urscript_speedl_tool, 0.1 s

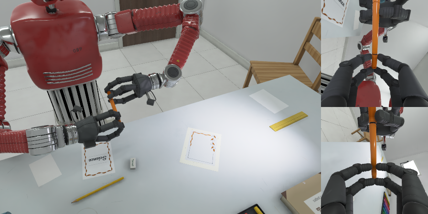R -110 543 522, 82 25 52, 39 -90 -18, 6, tips 18 -12 130, 18 10 131, -18 6 129, -18 -6 129. L -160 501 626, -91 7 -41, 8 -94 -34, 9, tips 18 12 146, 18 -13 146, -18 -7 146, -18 5 146. Camera 675, 2 66 75, 100 -3 0

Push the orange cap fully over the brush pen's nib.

speedl(in_tool([0.017, -0.003, 0.003, 0.00, 0.13, -0.02]), a=5) # right
rq_move(255) # right
set_thumb([0.000, 0.000, 0.000]) # right
set_index([0.000, 0.000, 0.000]) # right
set_middle([0.000, 0.000, 0.000]) # right
set_ring([0.000, 0.000, 0.000]) # right
speedl(in_tool([0.016, -0.002, -0.002, 0.00, 0.00, 0.00]), a=5) # left
rq_move(255) # left
set_thumb([0.000, 0.000, 0.000]) # left
set_index([0.000, 0.000, 0.000]) # left
set_middle([0.000, 0.000, 0.000]) # left
set_ring([0.000, 0.000, 0.000]) # left
